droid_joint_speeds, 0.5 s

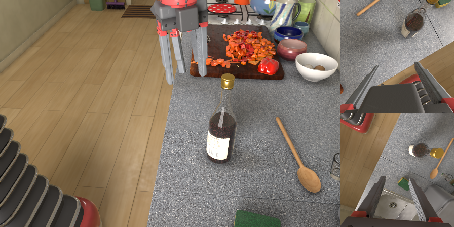R joints 38 36 -20 4 12 -37 74, 715 -227 326, 9 1 -100, 91 40 9, 54. L joints 38 30 -32 4 4 -30 3, 711 18 217, 20 -19 -96, -41 -91 9, 80. Torso joints 842. Camera 743 -733 616, -9 79 -61, 99 11 -1

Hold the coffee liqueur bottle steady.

[-0.24, -0.03, 0.10, 0.00, -0.10, 0.01, 0.53, 0.32, -0.10, -0.36, -0.07, 0.20, -0.93, -0.02, -0.31, 0.00, 0.002]
